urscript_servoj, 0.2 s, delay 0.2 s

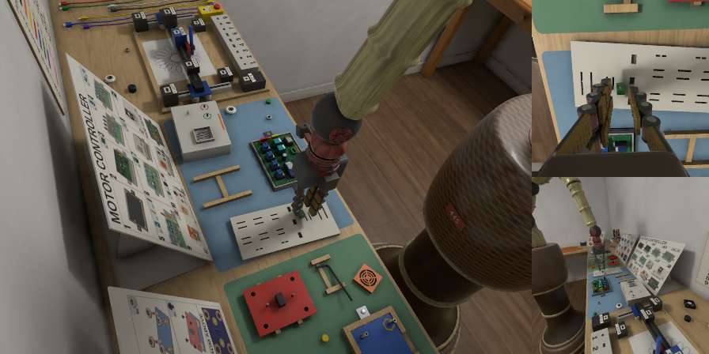R joints 13 34 25 105 1 16 -112, 521 -111 62, 0 0 -100, 99 14 0, 23. Torso joints 378. Base. Camera 788 252 755, -24 -54 -81, -96 28 10
servoj([0.2268, 0.5912, 0.4313, 1.8251, 0.0172, 0.2863, -1.9562])
rq_move(212)
set_torso([0.378])
set_base([0.000, 0.000, 0.0000])

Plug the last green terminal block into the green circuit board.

servoj([0.2277, 0.6169, 0.4403, 1.8087, 0.0181, 0.2687, -1.9582])
set_base([0.000, 0.000, 0.0001])
